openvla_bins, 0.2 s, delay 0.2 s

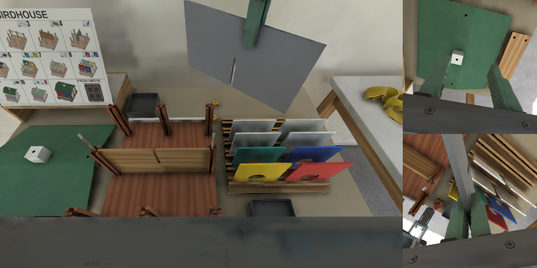R 94 -179 313, 0 56 83, 65 -63 43, 6. L -410 -82 310, -1 57 82, 2 82 -57, 50. Base. Head 0 56. Camera 1313, 0 -57 -82

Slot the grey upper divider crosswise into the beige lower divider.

99 143 118 128 145 151 0 128 128 128 128 128 128 116 128 128 128 128 128
